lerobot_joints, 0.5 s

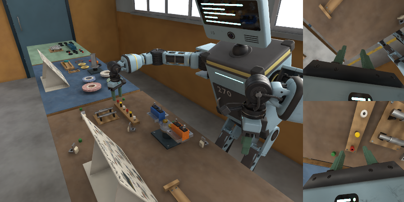R joints 111 66 -89 65 -90 86 -120, 532 -575 71, 1 0 -100, 87 49 1, 56. L joints 133 63 -90 114 104 -102 1, 434 318 229, 1 0 -100, -77 -63 -1, 44. Torso joints 425. Base. Camera 977 637 701, -45 -76 -47, -85 52 -3
{"right_j1.pos": 110.6, "right_j2.pos": 65.5, "right_j3.pos": -89.2, "right_j4.pos": 65.1, "right_j5.pos": -90.4, "right_j6.pos": 86.0, "right_j7.pos": -119.9, "right_grip.pos": 51, "left_j1.pos": 133.4, "left_j2.pos": 63.4, "left_j3.pos": -89.8, "left_j4.pos": 114.0, "left_j5.pos": 104.0, "left_j6.pos": -101.5, "left_j7.pos": 1.3, "left_grip.pos": 40, "t1.pos": 425.3, "forward.pos": 0.0, "left.pos": 0.0, "turn_left.pos": 0.0}

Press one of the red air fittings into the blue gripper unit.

{"right_j1.pos": 107.5, "right_j2.pos": 65.7, "right_j3.pos": -89.5, "right_j4.pos": 65.6, "right_j5.pos": -90.3, "right_j6.pos": 82.6, "right_j7.pos": -119.6, "right_grip.pos": 30, "left_j1.pos": 133.4, "left_j2.pos": 63.4, "left_j3.pos": -89.8, "left_j4.pos": 114.0, "left_j5.pos": 104.0, "left_j6.pos": -101.6, "left_j7.pos": 1.3, "left_grip.pos": 40, "t1.pos": 425.3, "forward.pos": 0.0, "left.pos": 0.0, "turn_left.pos": 0.0}
